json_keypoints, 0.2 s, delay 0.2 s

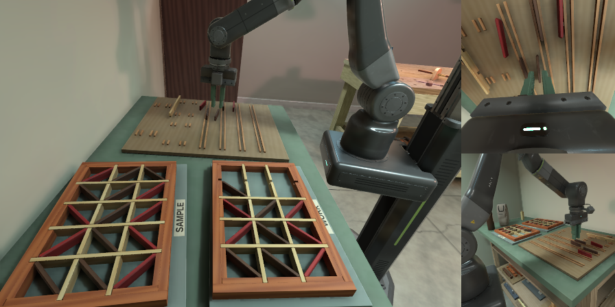R 570 10 63, 0 0 -100, -100 -7 0, 16. Camera 388 796 368, 13 -84 -53, -98 -20 8
{"arm": {"points": [570.2, 10.1, 182.8, 588.3, 11.6, 62.8, 552.7, 9.1, 62.7]}}

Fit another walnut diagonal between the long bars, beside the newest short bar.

{"arm": {"points": [569.7, 10.3, 154.1, 587.8, 11.7, 34.2, 552.2, 9.3, 34.1]}}
